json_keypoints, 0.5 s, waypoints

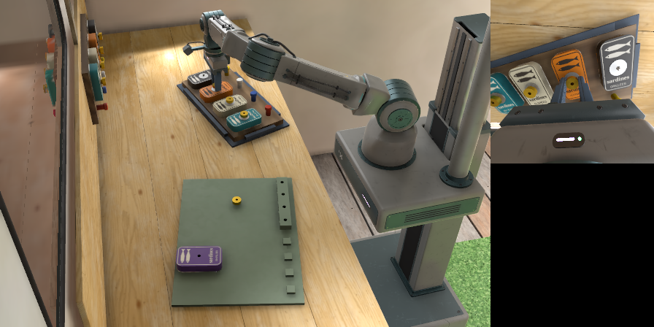R 475 -444 67, 0 0 -100, 11 -99 0, 22. Base. Camera 767 1180 1174, -17 -73 -66, -97 24 -1
{"arm": {"points": [474.8, -444.7, 187.3, 472.9, -423.3, 67.3, 477.5, -465.6, 67.2]}, "base": [0.0, 0.0, 0.000]}

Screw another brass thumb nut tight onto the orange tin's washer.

{"arm": {"points": [476.0, -443.7, 186.7, 487.7, -426.0, 67.0, 466.2, -458.1, 66.4]}}
